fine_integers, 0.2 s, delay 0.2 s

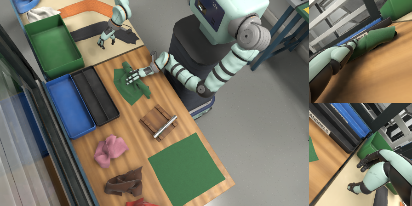R 502 -212 899, 0 0 -100, 100 0 0, 40, tips 12 13 105, 18 65 105, 3 66 106. L 431 -33 768, 48 -21 -85, -87 -25 -42, 24, tips 47 -87 63, 23 -120 82, 3 -127 87. Base. Camera 751 552 1938, -27 -31 -91, -87 49 8
50229,-21221,89923,-22177,-22212,16,3999,1226,1293,10451,1809,6541,10546,323,6562,10568,43077,-3334,76850,-22419,18329,-7855,2410,4678,-8688,6253,2284,-12018,8175,340,-12697,8747,0,0,0

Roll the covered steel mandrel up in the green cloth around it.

50269,-21226,89890,-22172,-22208,16,4035,1242,1264,10451,1805,6559,10547,327,6570,10564,44924,-3188,76518,-22497,18385,-7839,2279,4597,-8717,6285,2293,-12019,8174,342,-12524,8988,24,-2,0
